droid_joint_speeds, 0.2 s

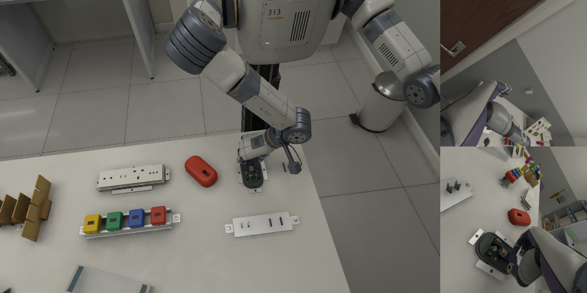R joints 114 10 -137 105 110 -84 164, 432 -152 26, -18 1 -98, -3 -100 0, 0, tips 18 38 106, 19 52 107, 6 43 74, -10 40 66, -21 39 59. L joints 66 22 -2 99 66 -87 101, 606 150 481, 15 -99 2, -91 -13 39, 96, tips 15 12 123, 21 -106 124, 4 -106 125, -13 -107 122, -28 -104 102. Torso joints 848. Camera 848 -258 768, -55 2 -84, 11 99 -5

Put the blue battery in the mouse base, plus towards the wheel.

[-0.15, 0.09, 0.12, -0.02, -0.14, -0.11, 0.07, 1.00, 0.000, 0.012, -0.001, 0.000, 0.000, 0.000, 0.000, 0.000, 0.000, 0.000, 0.000, 0.000, 0.000, 0.000, 0.000, 0.00, 0.00, 0.00, 0.00, 0.00, 0.00, 0.00, 0.00, 0.000, 0.000, 0.000, 0.000, 0.000, 0.000, 0.000, 0.000, 0.000, 0.000, 0.000, 0.000, 0.000, 0.000, 0.000, -0.001]
